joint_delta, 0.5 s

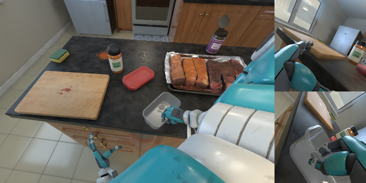R joints -36 102 -48 130 -76 -50 140, 160 -240 52, 24 9 -97, 91 33 26, 0, tips 11 25 82, 15 34 83, 5 32 84, -8 30 80, -18 30 72. L joints 4 17 -74 75 68 60 28, 243 -37 27, 55 -83 -4, -82 -52 -25, 63, tips 10 24 70, 14 -87 70, 3 -88 71, -8 -88 68, -21 -83 54. Torso joints 499. Head -38 53. Camera 81 -48 471, 47 -37 -80, -62 -79 0

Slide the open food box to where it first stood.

R498501493497498491506500t499518492i499491496m499493496r500498499l500500500 Lt501499500i500500500m500500500r500501500l500499499
